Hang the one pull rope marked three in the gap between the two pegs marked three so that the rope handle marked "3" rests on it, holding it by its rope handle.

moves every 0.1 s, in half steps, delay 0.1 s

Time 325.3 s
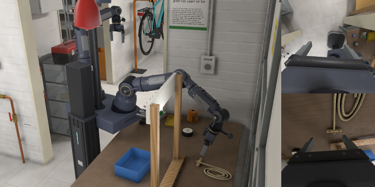C523 R581728595475596514453500412096e551641644 L452628820500600500576500435110e392586772

hold
R496496500
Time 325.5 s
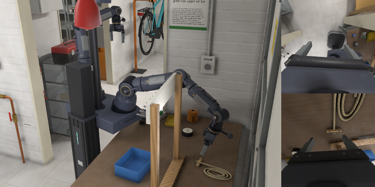C523 R581728595475596514453500412096e551641644 L452628820500600500576500435110e392586772

hold
hold
R492510494
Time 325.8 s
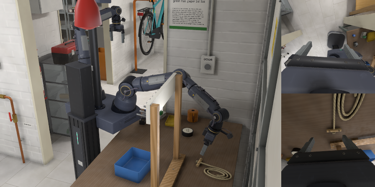C523 R581728595475596514453500412096e551640644 L452628820500600500576500435110e392586772

R483522488
R476536481500502500500
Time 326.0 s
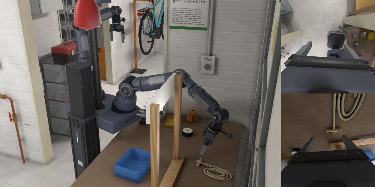C523 R580729595475596514453500412096e551642643 L452628820500600500576500435110e392586772

R474542480e500524489
R475542483501502498500e501524492
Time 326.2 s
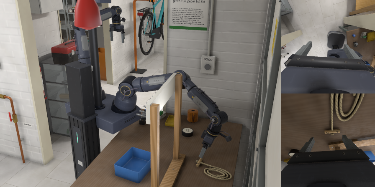C523 R577735592475596514452500412096e551644641 L452628820500600500576500435110e392586772

R481536490
R484532497
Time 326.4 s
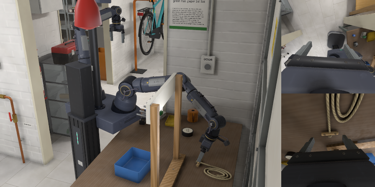C523 R575738591475596514452501412096e551646641 L452628820500600500576500435110e392586772

R488532502
R489528504
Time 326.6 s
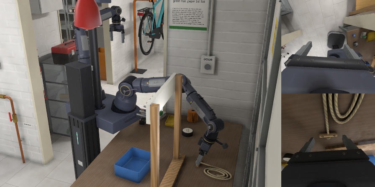C523 R574742591475596514452501412096e551648640 L452628820500600500576500435110e392586772

R492522503
R494512504
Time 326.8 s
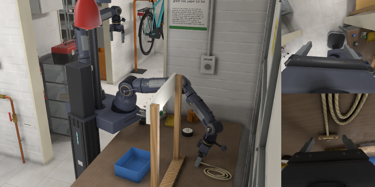C523 R573744591475596514452501412096e552649640 L452628820500600500576500435110e392586772

hold
hold
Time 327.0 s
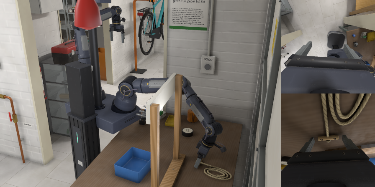C523 R573746591475596514452501412096e552649640 L452628820500600500576500435110e392586772

R498498499498500499462
hold
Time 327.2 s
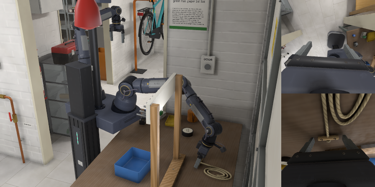C523 R573746591476596514452500412096e552649640 L452628820500600500576500435110e392586772

R498498499500500500500
hold
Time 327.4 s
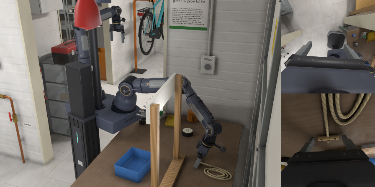C523 R573746591476596514452500412078e552649641 L452628820500600500576500435110e392586772

hold
hold
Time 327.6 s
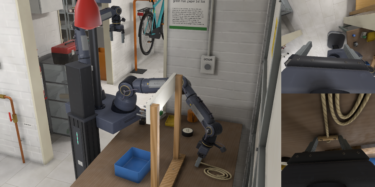C523 R573746591476596514452500412069e552649640 L452628820500600500576500435110e392586772

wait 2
R499482502
R502462505
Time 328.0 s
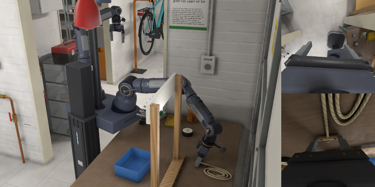C523 R573746591476596514452500412069e552649641 L452628820500600500576500435110e392586772

R506440511503500499500
R510428517
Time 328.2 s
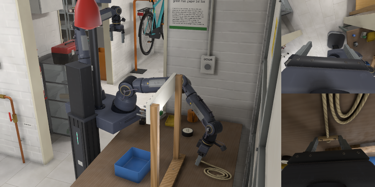C523 R574741592476596514452500412069e551644642 L452628820500600500576500435110e392586772

R519414526505498498500
R528404536505498498500
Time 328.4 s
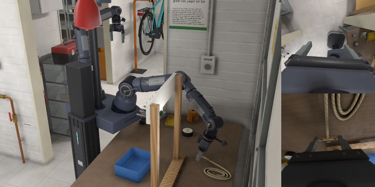C523 R575733594476596515452502412069e550639644 L452628820500600500576500435110e392586772

R532402542506498496500
R539400547507496494500
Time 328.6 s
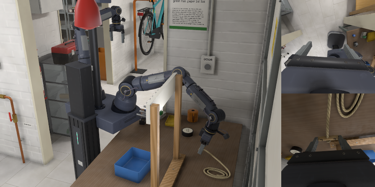C523 R580721599477596517453505412069e549633646 L452628820500600500576500435110e392586772

R538400549507496494500
R538402549507498494500
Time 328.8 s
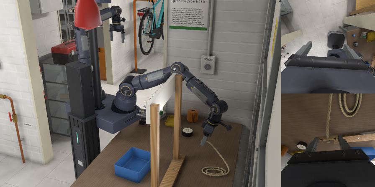C523 R583713603479596519454507411069e548627649 L452628820500600500576500435110e392586772

R537402546510500491500e486464518
R534398543513500486500e482464512
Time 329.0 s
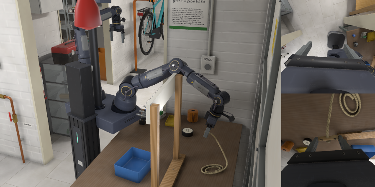C523 R587703608481596521455510411069e546623651 L452628820500600500576500435110e392586772

R529392539514502482500
R526388535516504478500
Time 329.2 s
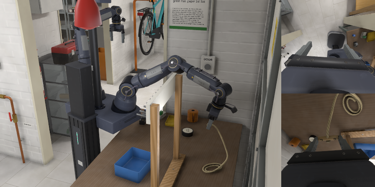C523 R591693612486596525455516412069e544619652 L452628820500600500576500435110e392586772

R522386529519508476500
R517388522521510472500
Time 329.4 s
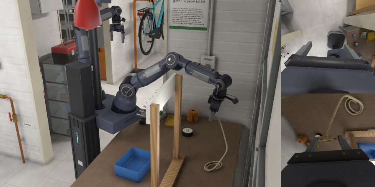C523 R594681616494595530455525414069e540614651 L452628820500600500576500435110e392586772

R513388516523510471500
R510390513524512469500
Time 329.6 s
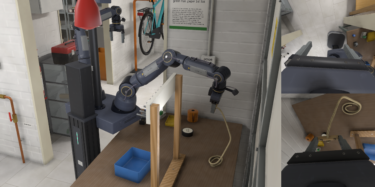C523 R596669618506592538455536418069e535610650 L452628820500600500576500435110e392586772

R505396509524512469500
R502398505527512468500
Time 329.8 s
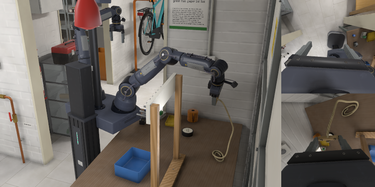C523 R597655620520586547457551425069e531606649 L452628820500600500576500435110e392586772

R499404502526512470500
R496406498528514471500
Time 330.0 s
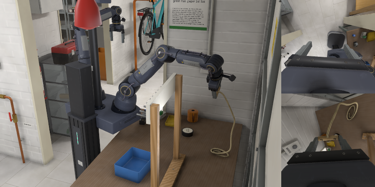C523 R598646620531579553460562432069e528604647 L452628820500600500576500435110e392586772

R494406499528514471500
R491408501527512472500
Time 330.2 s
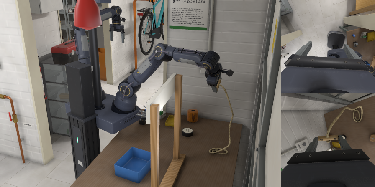C523 R598638620539572558463569438069e524602646 L452628820500600500576500435110e392586772

R487408501529514473500
R482410501531514474500
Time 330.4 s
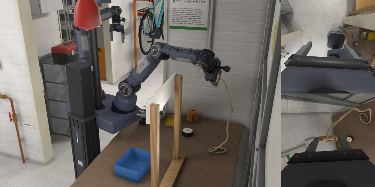C523 R597629620548562562467578447069e521600646 L452628820500600500576500435110e392586772

R474412504529516478500
R469418506528516481500
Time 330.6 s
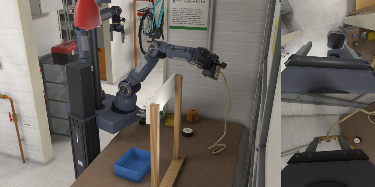C523 R595620620557550565472586458069e517597647 L452628820500600500576500435110e392586772

R468432508523514486500
R471446507520512489500
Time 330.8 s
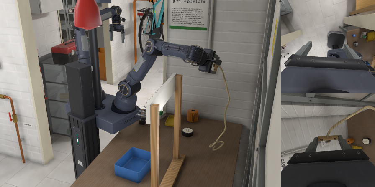C523 R592612621564540566475591468069e513594649 L451628820500600500576500435110e392586772

R475460507516510494500
R482472506511506496500
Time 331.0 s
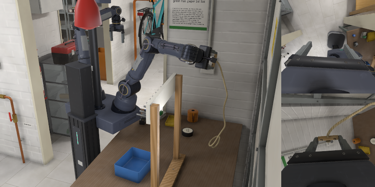C523 R589607621568533565477594475069e510592651 L451628820500600500576500435110e392586772

R490484502
hold
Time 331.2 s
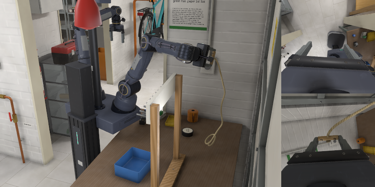C523 R588604622569531565478595479069e509591652 L451628820500600500576500435110e392586772

hold
hold
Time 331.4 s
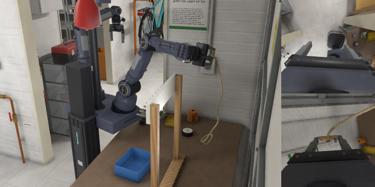C523 R588604622569531565478595479069e509591652 L451628820500600500576500435110e392586772

hold
hold
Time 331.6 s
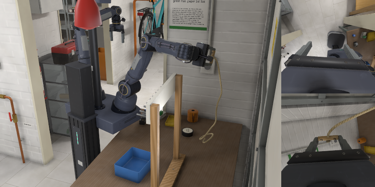C523 R588604622569531565478595479069e509591652 L452628820500600500576500435110e392586772

hold
hold
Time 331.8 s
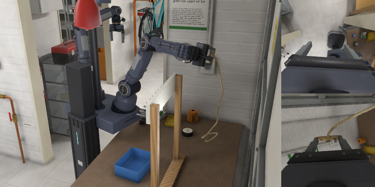C523 R588604622569531565478595479069e509591652 L451628820500600500576500435110e392586772

hold
hold
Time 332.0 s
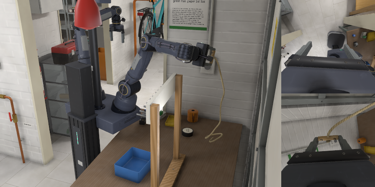C523 R588604622569531565478595479069e509591652 L451628820500600500576500435110e392586772

hold
hold
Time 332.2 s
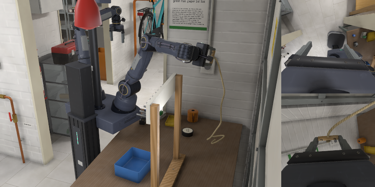C523 R588604622569531565478595479069e509591652 L451628820500600500576500435110e392586772

hold
hold
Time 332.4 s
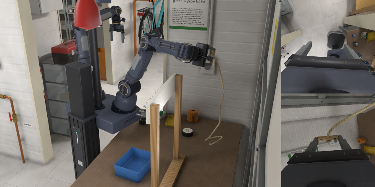C523 R588604622569531565478595479069e509591652 L451628820500600500576500435110e392586772

hold
hold
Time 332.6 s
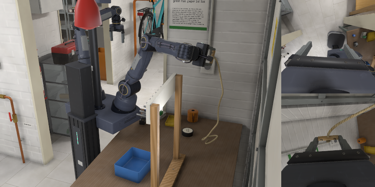C523 R588604622569531565478595479069e509591652 L451628820500600500576500435110e392586772

hold
hold
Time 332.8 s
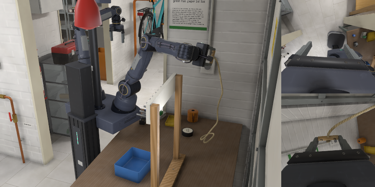C523 R588604622569531565478595479069e509591652 L451628820500600500576500435110e392586772

hold
hold
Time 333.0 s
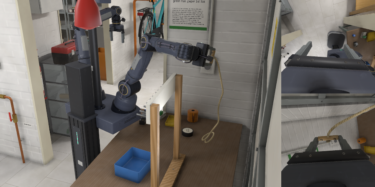C523 R588604622569531565478595479069e509591652 L451628820500600500576500435110e392586772

hold
hold
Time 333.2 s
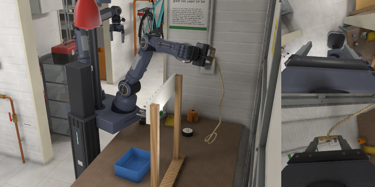C523 R588604622569531565478595479069e509591652 L451628820500600500576500435110e392586772

hold
hold
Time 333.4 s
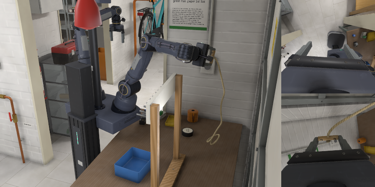C523 R588604622569531565478595479069e509591652 L451628820500600500576500435110e392586772

hold
hold
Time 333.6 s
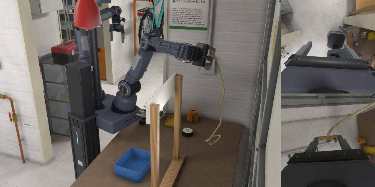C523 R588604622569531565478595479069e509591652 L451628820500600500576500435110e392586772

hold
hold
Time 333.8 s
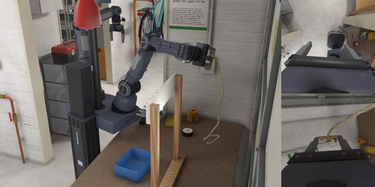C523 R588604622569531565478595479069e509591652 L451628820500600500576500435110e392586772

hold
hold
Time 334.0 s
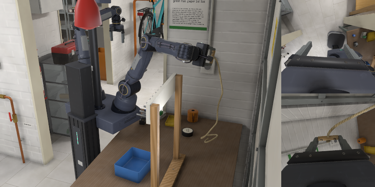C523 R588604622569531565478595479069e509591652 L451628820500600500576500435110e392586772

hold
hold
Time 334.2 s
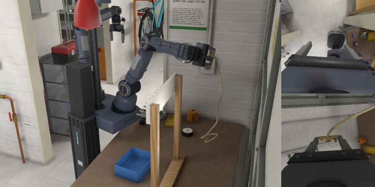C523 R588604622569531565478595479069e509591652 L451628820500600500576500435110e392586772

hold
hold
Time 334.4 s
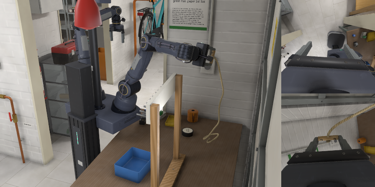C523 R588604622569531565478595479069e509591652 L451628820500600500576500435110e392586772

R487490505504504500500
R474480511509508499500
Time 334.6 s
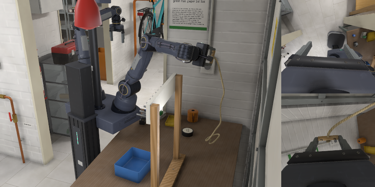C523 R588604622569530565478595479069e508590652 L452628820500600500576500435110e392586772

R459468519515512500500
R449462524519514502500
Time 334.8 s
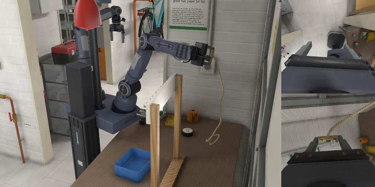C523 R585602623572528564478596484069e504588655 L452628820500600500576500435110e392586772

R432458532522518505500
R419460537523522508500
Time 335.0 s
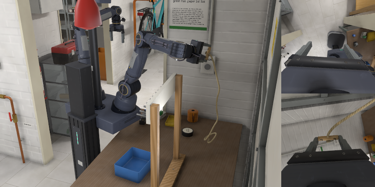C523 R580598626575523562476597492069e497584661 L451628820500600500576500435110e392586772

R408466543523524512500
R403476543523524517500
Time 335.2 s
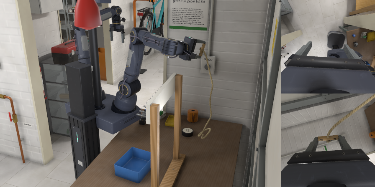C523 R571594630580520557473596503069e486581669 L451628820500600500576500435110e392586772

R402484541523526518500
R401490538521526518500
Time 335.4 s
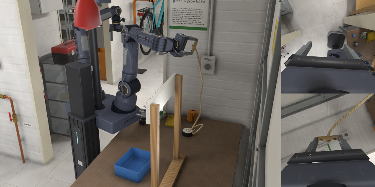C523 R561592635583521551468594514069e475580678 L451628820500600500576500435110e392586772

R402494530519526517500
R403494524519528517500e449516589
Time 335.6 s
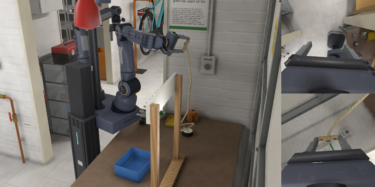C523 R548591640588523543464589527069e468582687 L451628820500600500576500435110e392586772

R402496515522530516500e465518583
R405496503521530511500e476518570
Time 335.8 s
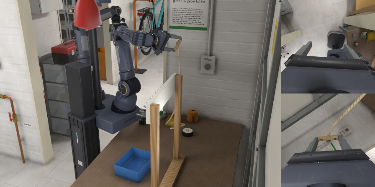C523 R540590641590525536462586535069e464584696 L451628820500600500576500435110e392586772

R410496487521530507500e481516550
R411496473522532505500e466518533
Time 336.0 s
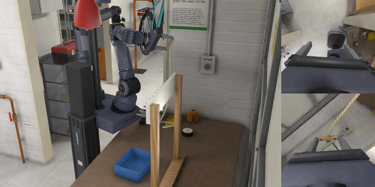C523 R528590641593525526465581548069e461585702 L451628820500600500576500435110e392586772

R414498457523532501500e469512517
R420498442522532499500e488504502
